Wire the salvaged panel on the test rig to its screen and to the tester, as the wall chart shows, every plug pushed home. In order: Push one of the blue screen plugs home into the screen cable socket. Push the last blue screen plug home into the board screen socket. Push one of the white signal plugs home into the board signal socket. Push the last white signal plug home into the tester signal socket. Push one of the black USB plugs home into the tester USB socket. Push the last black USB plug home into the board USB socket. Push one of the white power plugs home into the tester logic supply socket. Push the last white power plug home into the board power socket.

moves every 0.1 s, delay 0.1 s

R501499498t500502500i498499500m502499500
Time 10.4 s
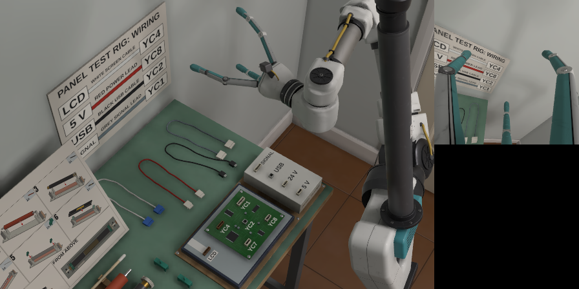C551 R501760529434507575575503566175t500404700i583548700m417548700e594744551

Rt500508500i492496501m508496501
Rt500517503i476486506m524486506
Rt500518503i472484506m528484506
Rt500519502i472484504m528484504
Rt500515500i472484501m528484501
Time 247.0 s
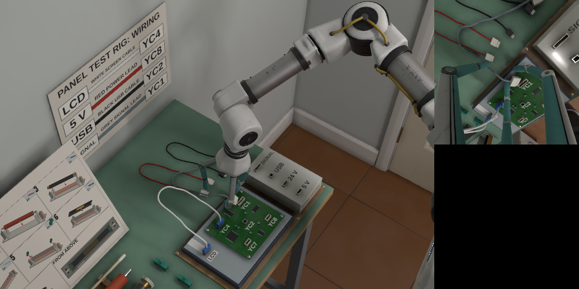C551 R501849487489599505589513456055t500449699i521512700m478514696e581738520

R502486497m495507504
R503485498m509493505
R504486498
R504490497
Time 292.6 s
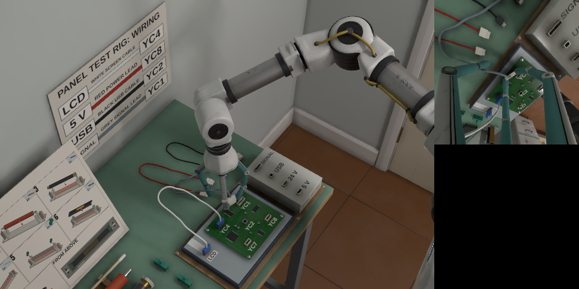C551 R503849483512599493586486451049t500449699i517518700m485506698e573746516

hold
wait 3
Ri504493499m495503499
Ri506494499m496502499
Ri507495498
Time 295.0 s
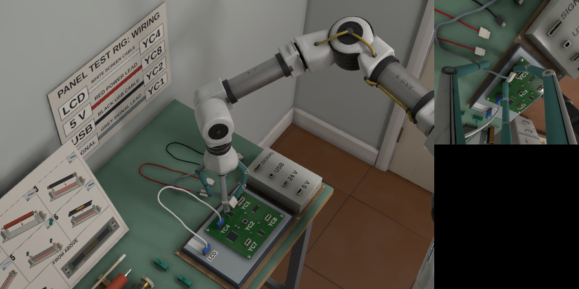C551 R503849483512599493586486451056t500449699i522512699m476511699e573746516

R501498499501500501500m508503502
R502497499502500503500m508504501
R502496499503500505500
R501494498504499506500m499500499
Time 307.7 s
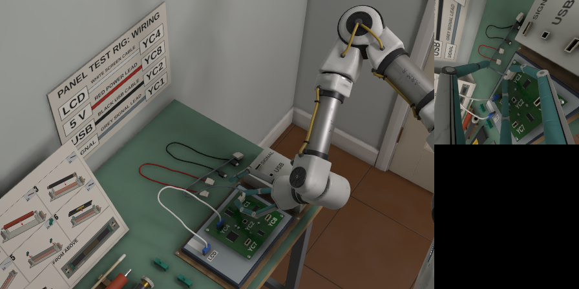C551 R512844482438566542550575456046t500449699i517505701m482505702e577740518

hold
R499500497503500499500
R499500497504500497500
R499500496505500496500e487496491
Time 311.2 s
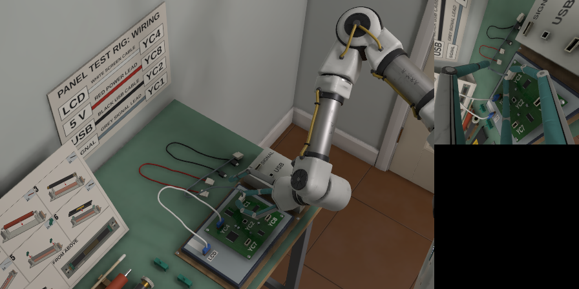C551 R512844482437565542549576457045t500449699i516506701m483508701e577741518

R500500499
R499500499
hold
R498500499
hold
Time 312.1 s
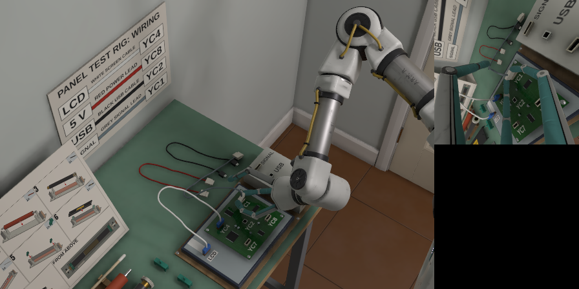C551 R511844482437565543549576457046t500449699i516506701m484509701e577741518

R502504501495500504500
hold
R500504499500500500500
R499503497504500496500
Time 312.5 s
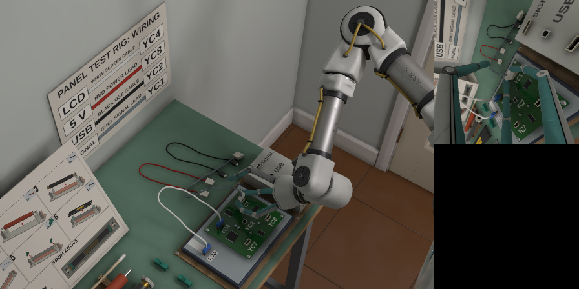C551 R512844483435564540546576454045t500449699i516505700m483509701e580742520

R497503496507500493500
R497502495509500492500e475496483
R498502496507500494500
R499503497504500497500
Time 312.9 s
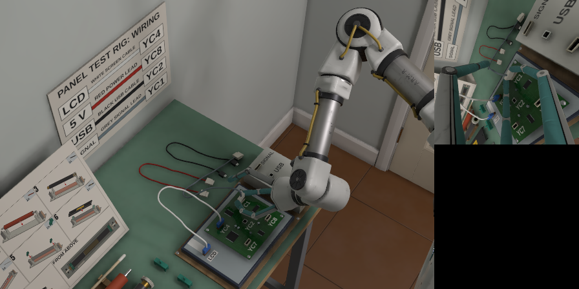C551 R511844482439565544551576459045t500449699i516505700m483508701e574741516

R501503499499500501500
R502503500495500503500
R502503500494500503500
R501503500496500502500
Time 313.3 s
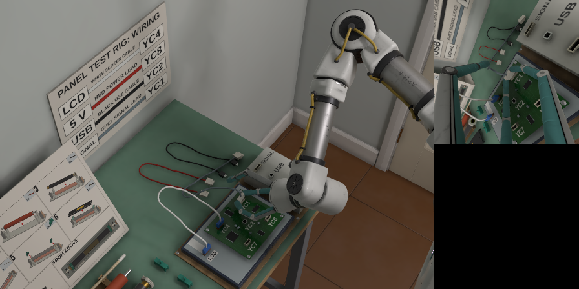C551 R511844482438565544550576458045t500449699i516505700m483508701e576741517

hold
hold
hold
hold
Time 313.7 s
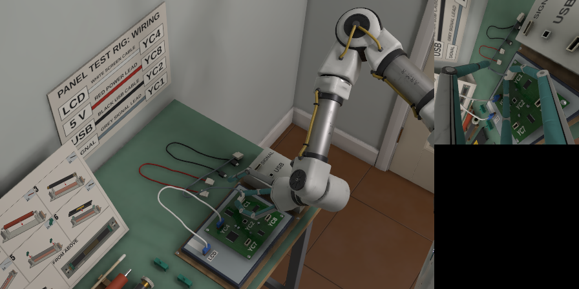C551 R511844482437565543549576456045t500449699i516505700m483508701e577741518

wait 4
R500502498500501500500
R500501498500503500500
R500501498500504500500
R499501498500505500500
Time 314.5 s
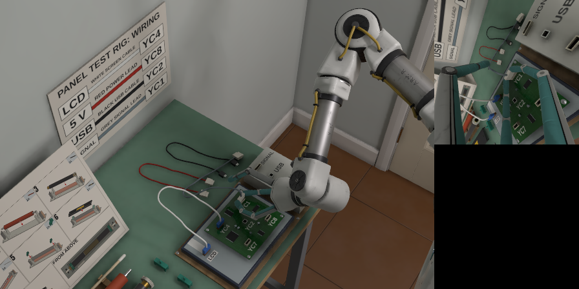C551 R511844482438565544548576455045t500449699i516505700m483509701e576742518

R499500498500505500500
R500500498500505499500
R500500498500504499500
hold
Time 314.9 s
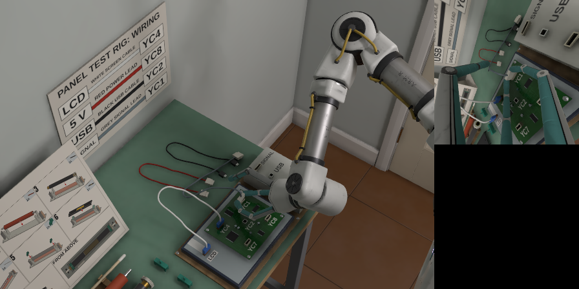C551 R511844482441565547546576453046t500449699i516505700m483510701e574743517

hold
hold
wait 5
R500501499499502501500
R500501499498503501500
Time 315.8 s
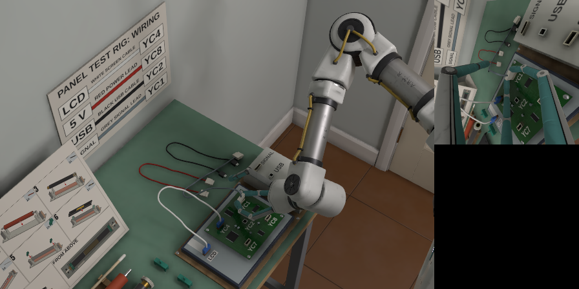C551 R511844482441565548545575452046t500449699i516505700m483510701e573743516

R500501499498504502500
R501501500498505502500
R501502500497505502500e501503500
R501502500497505502500
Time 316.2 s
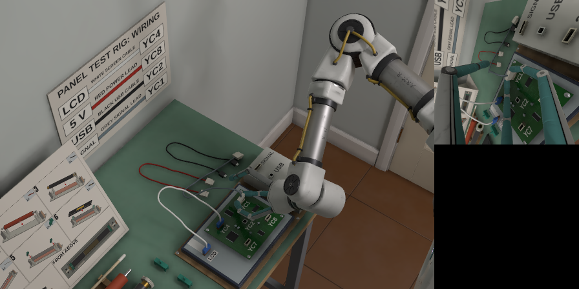C551 R511844482442565549542575449046t500449699i516505700m483511701e573745516

R501502499497505502500
R500502499498505501500
hold
R500502499499502500500
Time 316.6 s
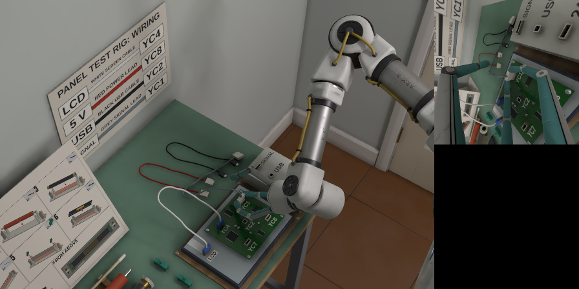C551 R511844482443565550537575445046t500449699i514503700m482513702e573745516

hold
hold
hold
hold
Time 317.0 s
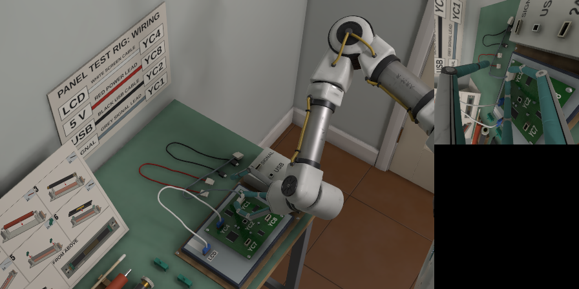C551 R511844482443565550536574444046t500449699i514503700m482514702e573745516

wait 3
R501502500501497499500
R501502500502495498500
R501501500503493498500
R501501500504492497500
R501501500504491497500
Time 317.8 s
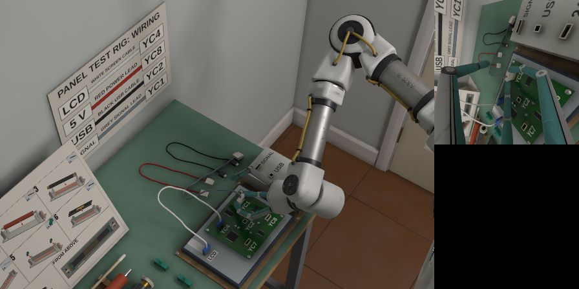C551 R511844482442565549540575447046t500449699i514503700m482513702e574744517

R501501500504491497500
hold
hold
hold
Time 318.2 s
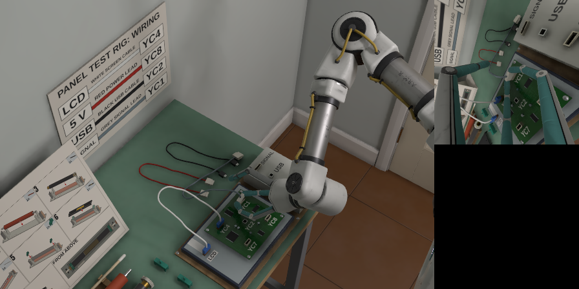C551 R511844482440565546546576453046t500449699i513504700m481512702e575743517

hold
Ri488497498m510494498
Ri482496496m522486494
Ri483497497m522487494
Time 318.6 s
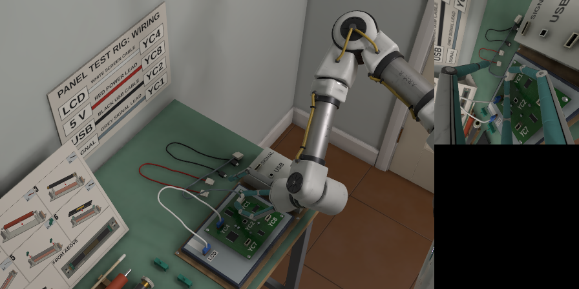C551 R512844482440565546546576454045t500449699i513502700m479510702e575743517

Ri485501497m524491493
Ri483501496m521495494
Ri481499495m520497495
Ri481498495m520496495
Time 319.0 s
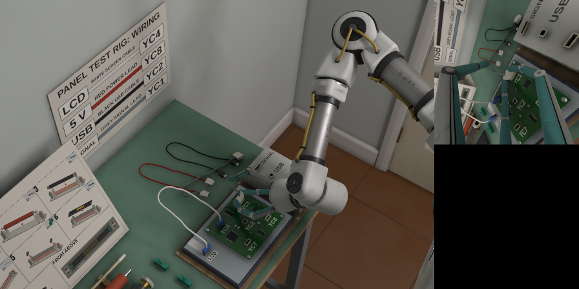C551 R512844482440565546547575454044t500449699i514501701m481505702e575743517

hold
hold
R500500499
R500500498500501500500
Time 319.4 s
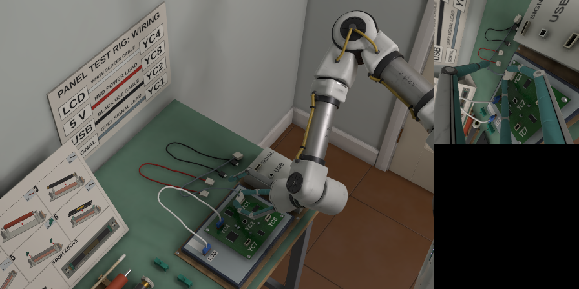C551 R512844482440565546547575454044t500449699i514500701m480505703e575743517

R501501498500502500500
hold
R502501498500502500500
R502501499500502500500
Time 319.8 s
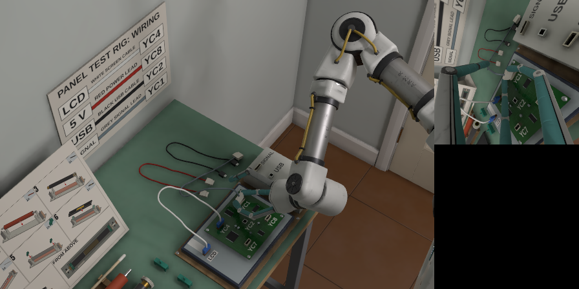C551 R512845482440565547546575453044t500449699i513498701m480505703e574743517

hold
R501501499
hold
hold
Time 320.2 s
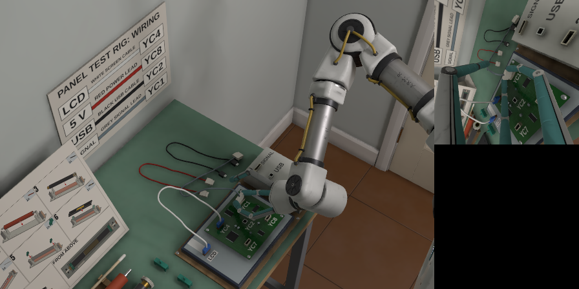C551 R512845482441565547545575452044t500449699i513497701m480504703e574744517

hold
hold
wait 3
R501500499500503500500
R501500499500505500500
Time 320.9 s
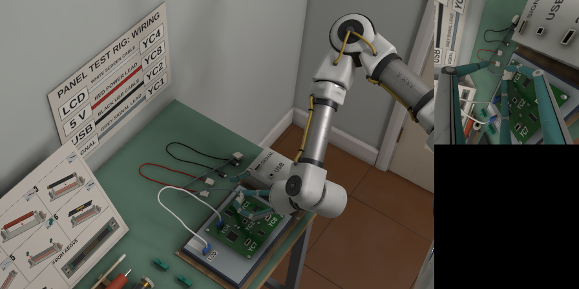C551 R512845482441565548545575452044t500449699i513497701m480504703e574744517

R501500498500507500500
R500500498501507499500e490503494
R500499497501507499500
R501499498501507499500
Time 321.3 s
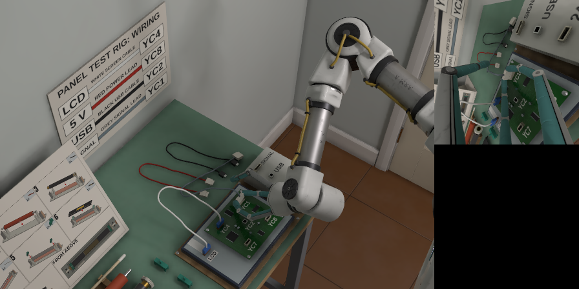C551 R512845482445565552542575449044t500449699i513497701m480505703e570746514

R501499498500506500500
hold
hold
hold
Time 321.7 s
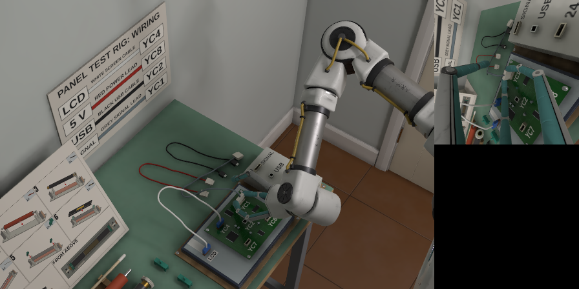C551 R512845482447565554539575447044t500449699i512497701m480505703e569746513

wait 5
R501500500499500501500
R501500501497499502500
R502501501495499504500
R502501501495499504500
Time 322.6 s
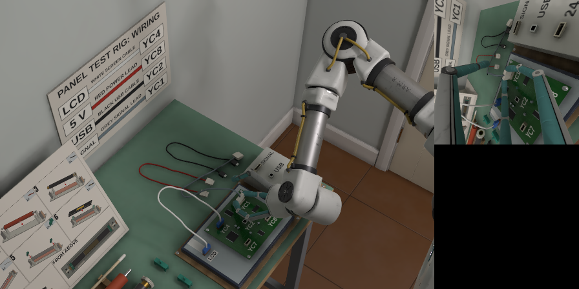C551 R512845482446566552538575445044t500449699i512497700m480505703e571747515

R502501501494499504500
R502501501495499504500
R503501501494499504500
R502501501495499504500e516501510
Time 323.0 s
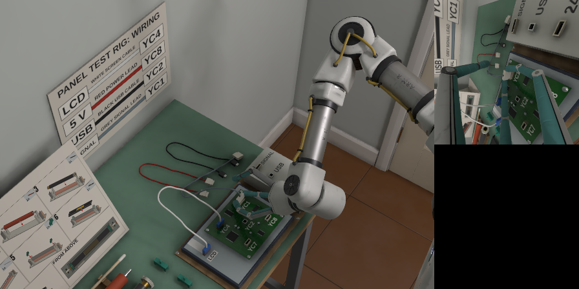C551 R513845482442566548535573441044t500449699i512495700m479505703e576747518

R502501500496499503500
hold
hold
hold
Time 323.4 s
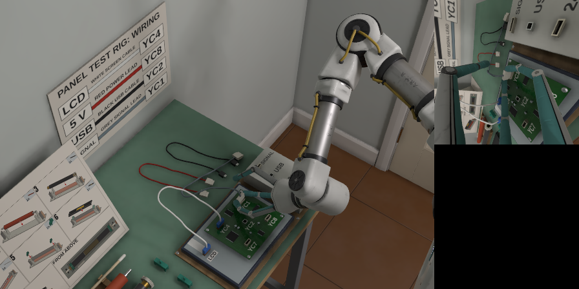C551 R513845482440566545533572439044t500449699i512495700m479505703e578747520

hold
hold
hold
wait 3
R500499500499498495500
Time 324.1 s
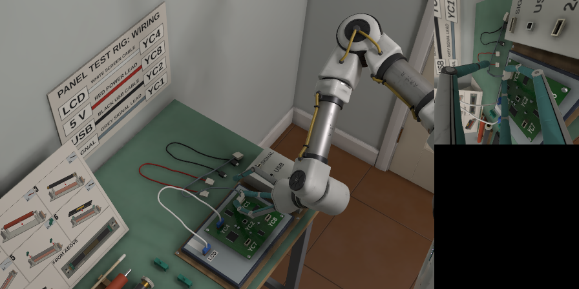C551 R513845482440566545533572439044t500449699i512495700m479505703e579747520

R500498501499496489500
R499497501498493485500e511476503
R499497501498492483500
R498497500498492483500
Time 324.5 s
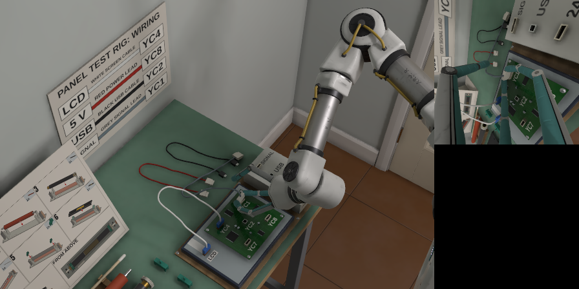C551 R513845482446574541545566440044t500449699i511495700m479504703e581741521

R498497500498492482500
R498497500498492482500
R497497500498492483500e505482500
R498498500498494488500
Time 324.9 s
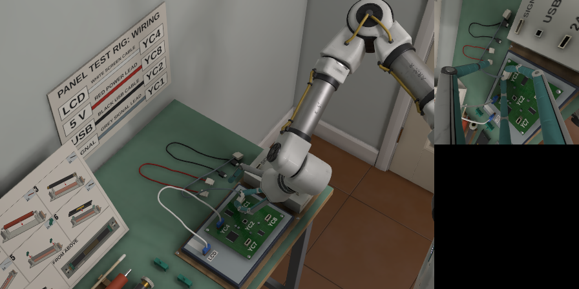C551 R513845482457583535561555443044t500449699i511496700m478502703e582735520

hold
hold
hold
R501500499500500499500
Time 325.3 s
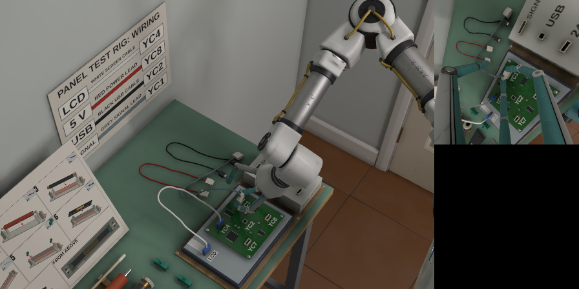C551 R512845482461586532566551444044t500449699i511497700m478502703e583733520

hold
hold
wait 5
R501500499495501496500
R500499500491502493500
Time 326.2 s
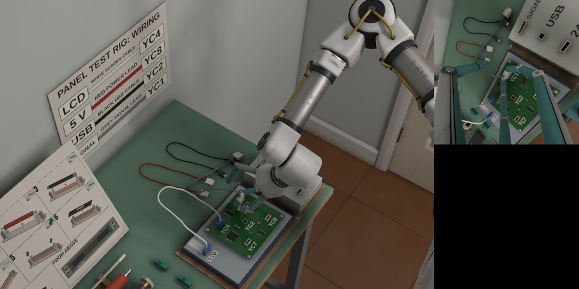C551 R512845482462587532566550444044t500449699i511497700m478502703e583733520

R500499502487503491500
R499499502485503490500
R499499502484503489500
R498499502483504489500
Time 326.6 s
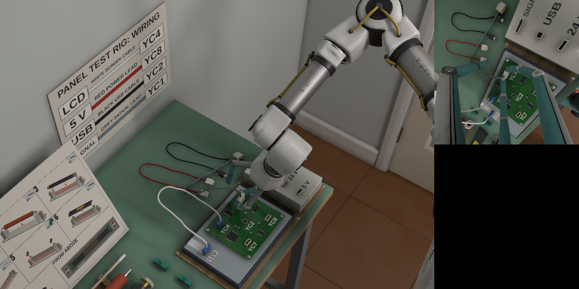C551 R513845482472594520568534435044t500449699i511496700m478502703e588734523

R498500502483504489500
R498500502484504490500e512510507
R499500501488502493500
hold
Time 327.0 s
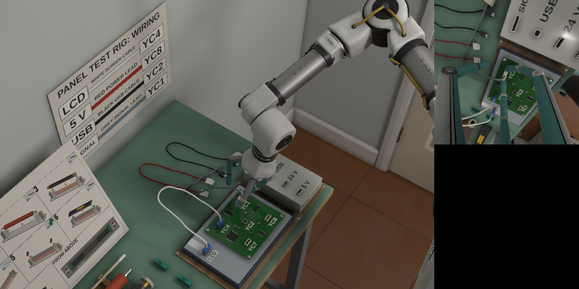C551 R513845483482598505568516428044t500449699i511496700m479502703e592737525

R500500498497500498500
hold
hold
hold
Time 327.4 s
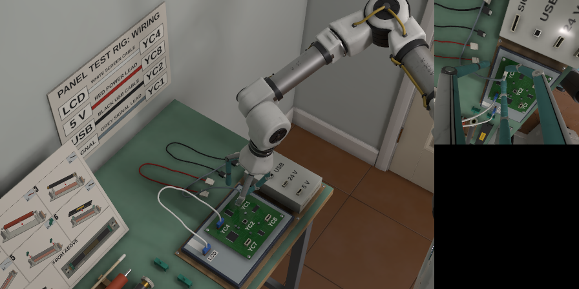C551 R513845483484599502567513427044t500449699i512495700m479503703e592737525

R502501497502500502500
R503501496504500505500
R504501496506500507500
R504501496506499508500
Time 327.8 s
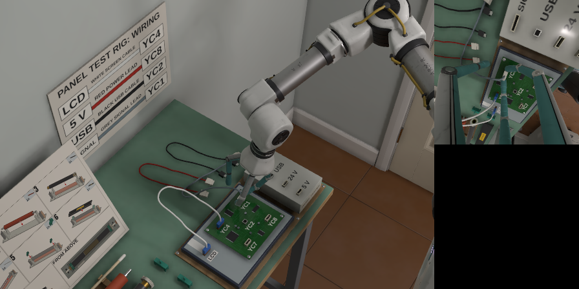C551 R513845483480598505567518428044t500449699i512495700m479503703e593736525

R503501496505499506500
hold
hold
hold
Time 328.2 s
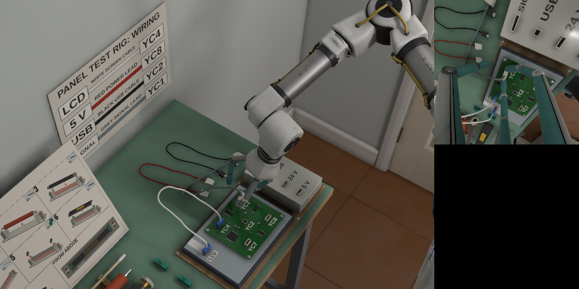C551 R513845483474596509566524429044t500449699i512495700m479503703e593735525

hold
R501501498500500500500
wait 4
R502502497504500504500
R504502496508500509500
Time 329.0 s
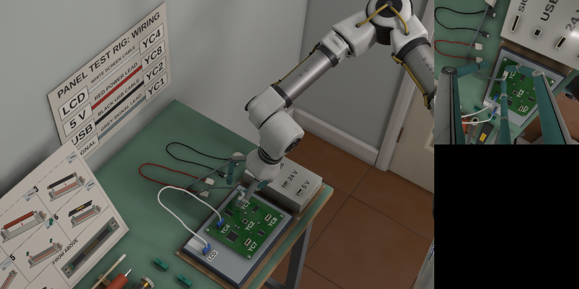C551 R513845483473596510566526429044t500449699i512495700m479503703e593735525

R505503495511500514500
R505503494512500515500
R504503495509500512500
R502502496
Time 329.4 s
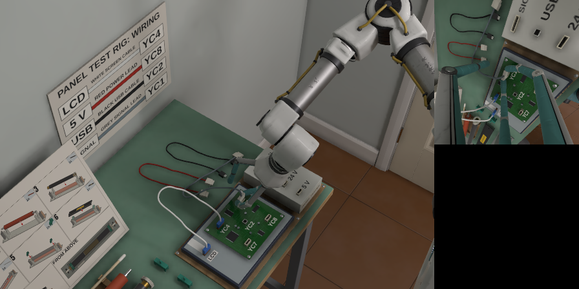C551 R513845482460589521561543433044t500449699i512495700m479503703e592735525

hold
hold
hold
hold
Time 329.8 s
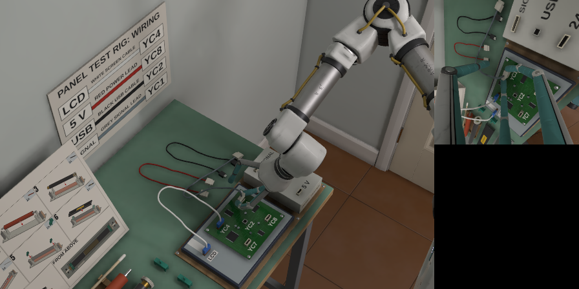C551 R513845482458588523559546434044t500449699i512495700m479503703e592735525

R501502499497499502500
R502503500495499504500e517505507
R502503501494500504500
R502503500495500503500
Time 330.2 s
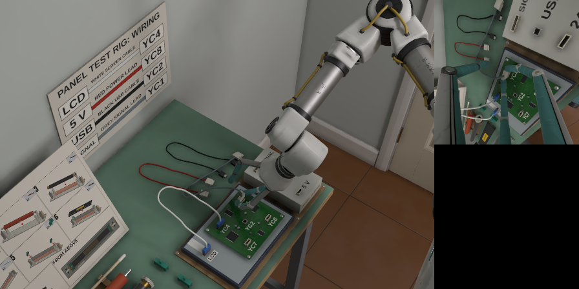C551 R513845483455587519558545432044t500449699i512495700m479503703e595736526

R500503498500500499500
R499502496506500495500
R498502495510500492500
R497501494512500491500
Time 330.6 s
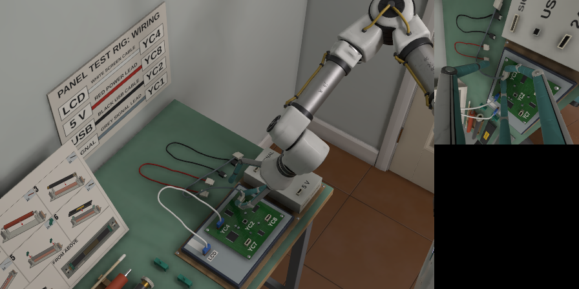C551 R513845482457588522559545433044t500449699i512494699m479502703e592735525

R497501495509500493500
R499502496505500496500
R501502499498499501500
R503503501494499504500
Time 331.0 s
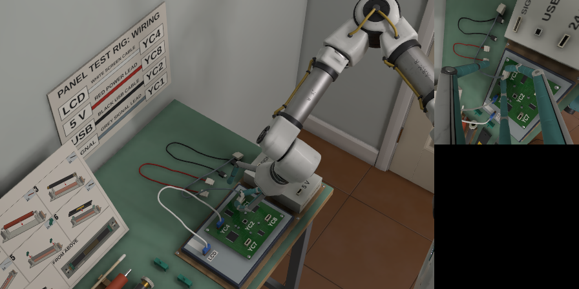C551 R513845482462588528561547436044t500449699i512494700m479502703e586734522

R503502501493499505500
hold
R501502499498500501500
hold
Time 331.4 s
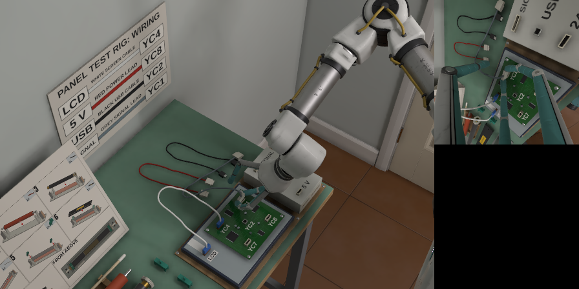C551 R513845482458588523560546434044t500449699i512494699m479502703e591736525

hold
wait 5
R500502498499502500500
R500501498498504501500e502501501
R500501497498505501500
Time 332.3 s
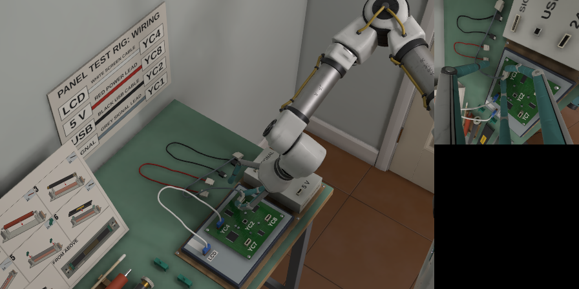C551 R513846482458588523559546433044t500449699i512494699m479502703e591736525

R499500497498505502500
R499500497498504501500
hold
hold
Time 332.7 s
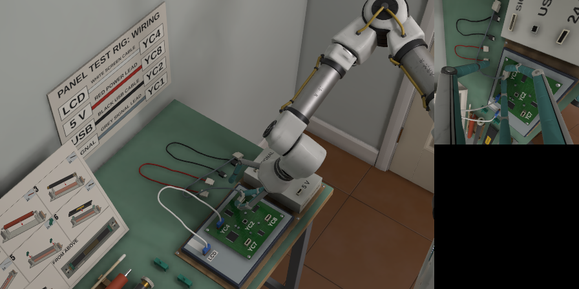C551 R513845482458588523554545429044t500449699i512494700m480503703e591736524

hold
R499500498496500495500
R499500499493500491500
R498499500490500487500
